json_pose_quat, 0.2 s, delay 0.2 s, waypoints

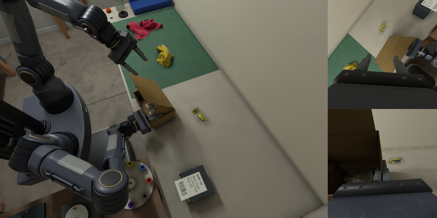R 542 -132 103, 98 17 -12, 17 -98 1, 2. L 517 5 317, 47 -27 -84, -77 -60 -24, 65. Base. Camera 470 -489 820, 12 46 -88, 94 -34 -4
{"right": {"position": [0.542, -0.132, 0.103], "rotation": [0.055, -0.746, -0.067, -0.661], "gripper": 0.002}, "left": {"position": [0.517, 0.005, 0.317], "rotation": [0.011, 0.848, -0.448, 0.283], "gripper": 0.065}, "base": [0.000, 0.000, 0.000]}

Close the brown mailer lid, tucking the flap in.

{"right": {"position": [0.542, -0.133, 0.103], "rotation": [0.059, -0.744, -0.063, -0.662], "gripper": 0.000}, "left": {"position": [0.546, -0.020, 0.289], "rotation": [0.055, 0.793, -0.570, 0.207]}}
